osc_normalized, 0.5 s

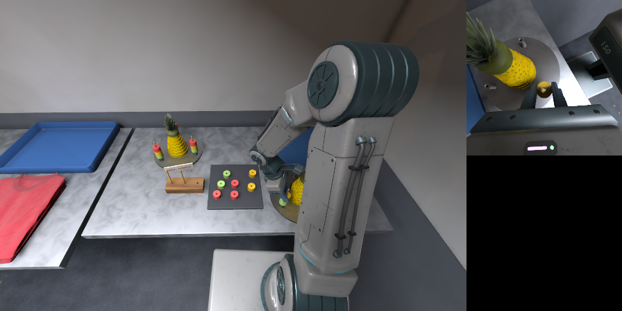R 364 -33 97, -17 -47 -86, -94 34 0, 29. Base. Camera 2 153 715, 66 3 -75, 4 -100 0

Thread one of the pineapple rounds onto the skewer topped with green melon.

[0.001, -0.002, -0.073, 0.000, 0.000, 0.000, 0.58, 0.000, 0.000, 0.000]
